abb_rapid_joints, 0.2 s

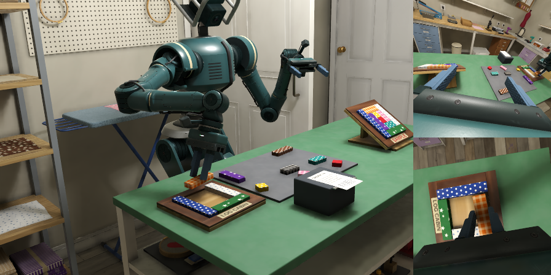R joints 51 72 -52 91 -124 99 107, 434 -544 74, -3 -40 -91, -100 7 0, 28. L joints 14 20 11 144 -125 83 -2, 429 178 260, 78 -56 -28, -58 -82 5, 110. Torso joints 390. Base. Camera 1146 -1352 481, -62 74 -27, 78 63 -5
T_ROB_R: MoveAbsJ [51.3,71.7,-52.0,90.6,-124.1,98.5,107.2], vmax, fine, tool0;
T_ROB_R: g_MoveTo 28.5;
T_ROB_L: MoveAbsJ [14.5,20.1,11.3,143.8,-125.4,83.2,-1.6], vmax, fine, tool0;
T_ROB_L: g_MoveTo 110.0;
Set_torso [389.6];
Set_base [0.0,0.0,0.0];

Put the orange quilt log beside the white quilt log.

T_ROB_R: MoveAbsJ [50.1,71.2,-52.1,88.3,-124.5,97.5,109.4], vmax, fine, tool0;
T_ROB_R: g_MoveTo 0.5;
T_ROB_L: MoveAbsJ [14.4,20.1,11.3,143.8,-125.3,83.1,-1.7], vmax, fine, tool0;
Set_base [-0.1,-0.1,0.0];
